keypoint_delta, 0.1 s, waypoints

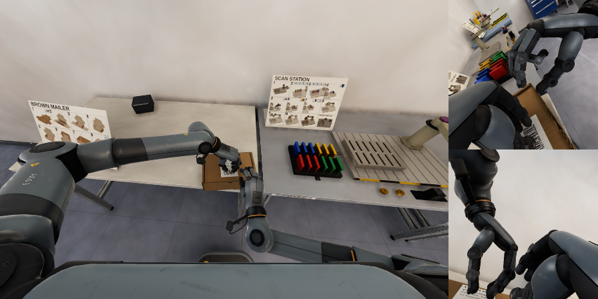R 74 529 292, -21 50 84, 22 -81 54, 19, tips 17 29 124, 25 64 124, 6 65 124, -13 40 66. L 24 559 342, 3 100 -7, -100 3 -6, 14, tips 17 -32 124, 25 -62 125, 6 -62 125, -14 -63 121. Base. Head 0 51. Camera 671, 0 78 63, 100 0 0

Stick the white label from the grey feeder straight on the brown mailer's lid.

R500500500499504498501497503t501500500i500501500m500500500r500501499 L502512489496500499505500500t500500500i500500500m500499500r500500500 B500500500 E499500
